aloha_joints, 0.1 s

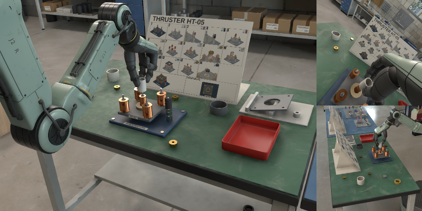R joints -16 3 122 -1 -88 1, 542 151 145, 0 0 -100, 97 26 0, 22, tips 20 35 148, 31 76 150, 8 76 150, -14 51 67. Torso joints 718. Base. Camera -88 -589 565, 61 64 -47, 71 -71 -5
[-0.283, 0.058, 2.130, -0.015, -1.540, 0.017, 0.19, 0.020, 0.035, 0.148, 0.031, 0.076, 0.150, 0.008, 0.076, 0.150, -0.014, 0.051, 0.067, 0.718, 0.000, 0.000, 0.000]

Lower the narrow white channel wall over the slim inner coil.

[-0.279, 0.046, 2.133, -0.010, -1.518, 0.016, 0.06, 0.020, 0.045, 0.146, 0.030, 0.071, 0.149, 0.008, 0.071, 0.149, -0.014, 0.051, 0.067, 0.718, 0.000, 0.000, 0.000]
